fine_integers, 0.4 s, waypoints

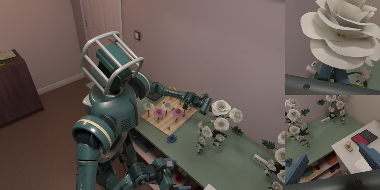R 439 -177 412, 63 59 -51, 68 -73 0, 110. L 560 386 326, 97 -2 -24, -12 -90 -41, 8. Base. Camera 451 -627 1147, -31 73 -61, 92 40 2
43854,-17655,41161,-22847,-9027,-12960,11000,56049,38640,32582,-22288,5182,-17607,785,0,0,0

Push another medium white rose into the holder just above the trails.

43864,-17610,41237,-22855,-9033,-12958,11000,56012,38515,32870,-22235,5192,-17682,2042,11,20,4
